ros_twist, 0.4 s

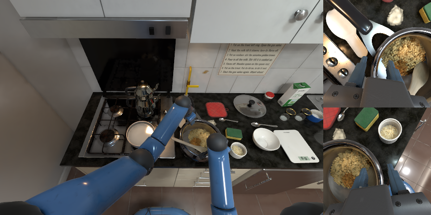R 428 -303 205, 30 -40 -87, -79 -61 0, 46. L 604 -165 204, 23 -29 -93, -79 -61 0, 46. Base. Head 0 50. Camera 107 0 911, 64 0 -77, 0 -100 0

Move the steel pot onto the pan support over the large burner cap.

right_twist: {linear: {x: 0.002, y: 0.002, z: -0.102}, angular: {x: 0.00, y: 0.00, z: 0.00}}
right_gripper: {position: 0.046}
left_twist: {linear: {x: -0.001, y: 0.001, z: -0.099}, angular: {x: 0.00, y: 0.00, z: 0.00}}
left_gripper: {position: 0.046}
cmd_vel: {linear: {x: 0.000, y: 0.000}, angular: {z: 0.000}}
head: {pan: 0.00, tilt: 0.00}
